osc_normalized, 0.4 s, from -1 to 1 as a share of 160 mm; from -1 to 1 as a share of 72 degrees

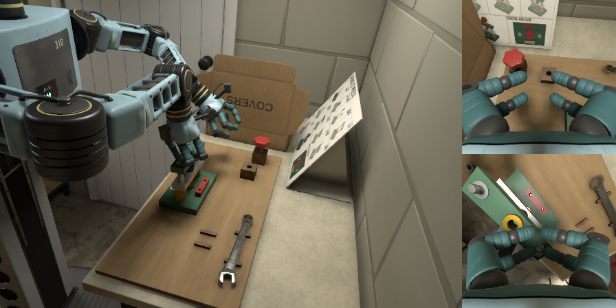R 424 5 990, 13 11 -99, 63 -77 0, 4, tips 19 -11 107, 19 9 106, -19 14 108, -19 -15 109. L 532 193 992, 76 -7 -64, -9 -100 0, 30, tips 19 23 109, 19 -23 109, -19 -24 109, -19 24 109. Base. Camera 563 -669 1443, -4 85 -52, 99 9 7

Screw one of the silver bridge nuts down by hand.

[-0.004, -0.110, 0.000, -0.004, 0.002, -0.686, 0.93, 0.000, 0.000, 0.000, 0.000, 0.000, 0.000, 0.000, 0.000, 0.000, 0.000, 0.000, 0.000, 0.000, 0.000, 0.000, 0.000, 0.000, 0.000, 0.48, 0.000, 0.000, 0.000, 0.000, 0.000, 0.000, 0.000, 0.000, 0.000, 0.000, 0.000, 0.000, 0.000, 0.000, 0.000]
